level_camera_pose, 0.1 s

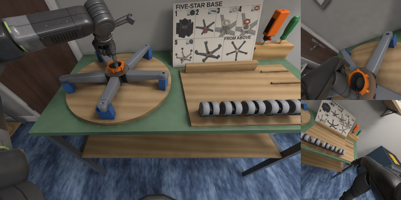R 426 175 11, 0 100 0, 37 0 93, 96, tips 15 -12 123, 21 106 124, 4 106 125, -13 107 122, -28 104 102. L -192 302 526, -1 100 2, 48 2 -88, 61, tips 15 5 124, 15 -98 126, 6 -44 74, -10 -40 66, -22 -39 60. Base. Head 22 39. Camera 429, -5 75 66, 100 7 0
R606544253500600500537500593096t500500500i500500500m500500500r500500500l500500500 L452576381499600502548502412061t500500500i500500500m500500500r500500500l500500500 B500500500 E500500

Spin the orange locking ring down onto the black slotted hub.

L450575385492599515547517413061i500501500m500500499r500500499
